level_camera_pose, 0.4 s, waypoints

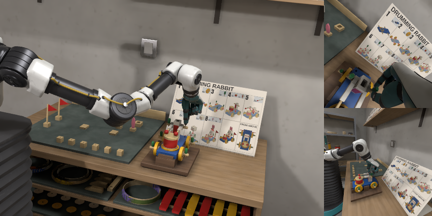R 148 524 1426, -2 99 -12, 30 12 95, 2, tips 15 33 124, 16 57 126, 6 44 72, -10 41 64, -21 39 58. Base. Camera 690, 3 32 95, 100 -9 0
R537631607498599488530512595002t500500500i500500500m500500500r500500500l500500500 B500500500

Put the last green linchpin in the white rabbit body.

R537633606500599488530511595000t500502499i500497499
